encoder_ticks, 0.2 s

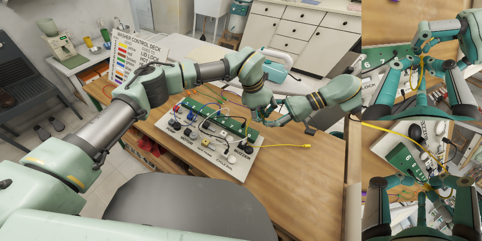R joints 54 57 -48 86 -98 99 81, 501 -274 955, 0 71 -71, 0 71 71, 34, tips 0 -25 132, 22 12 132, -22 13 132. L joints 83 -10 -82 65 -111 77 -40, 501 -259 982, -1 -53 -85, 0 -85 53, 7, tips 0 12 146, 9 -6 146, -10 -6 146. Torso joints 379. Base. Camera 102 6 1407, 62 8 -78, 12 -99 0
2662,2695,1506,3031,931,3173,2967,34,0,-25,132,22,12,132,-22,13,132,2996,1939,1113,2791,780,2919,1595,7,0,12,146,9,-6,146,-10,-6,146,379,0,0,2048

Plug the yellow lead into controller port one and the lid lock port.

2681,2720,1495,2979,941,3216,2891,34,0,-25,132,22,12,132,-22,13,132,2996,1938,1113,2790,780,2920,1595,24,0,-14,130,-19,13,121,18,12,122,379,0,0,2048
